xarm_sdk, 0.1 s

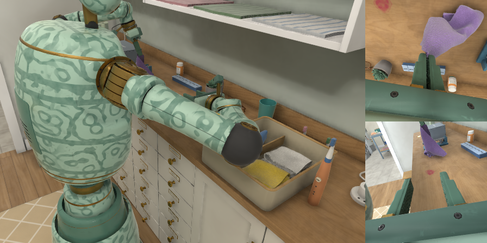R 401 -104 170, 7 99 -14, 100 -7 1, 46. L 436 370 205, 28 -16 -95, 23 97 -10, 2. Base. Camera -200 -855 600, 52 70 -49, 81 -58 3
right.set_servo_cartesian([400.5, -104.3, 170.2, 176.4, -82.0, 89.6])
right.set_gripper_position(356)
left.set_servo_cartesian([435.6, 369.7, 204.7, -174.0, 17.9, 168.5])
left.set_gripper_position(19)
base.move(0.0, 0.0, 0.0)

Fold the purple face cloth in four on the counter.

right.set_servo_cartesian([400.6, -104.3, 170.2, 176.4, -82.0, 89.6])
left.set_servo_cartesian([434.5, 361.6, 225.9, -174.1, 21.7, 161.2])
left.set_gripper_position(25)
